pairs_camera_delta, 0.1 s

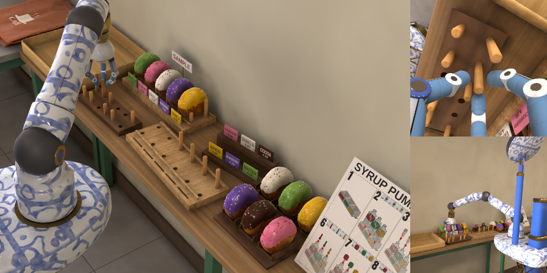R -328 -181 1997, -4 79 61, 84 -31 45, 24, tips 0 -20 146, 17 10 146, -18 10 146. Base. Camera 1170, 3 -79 -61

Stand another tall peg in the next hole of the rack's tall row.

position x=+0 y=+3 z=+2 rotation rx=+0.1 ry=+0.0 rz=+0.0 thumb thumb_x=+0 thumb_y=+0 thumb_z=+0 index index_x=+0 index_y=+1 index_z=+0 middle middle_x=+0 middle_y=+1 middle_z=+0 | base forward=+0 left=+0 turn_left=+0.0
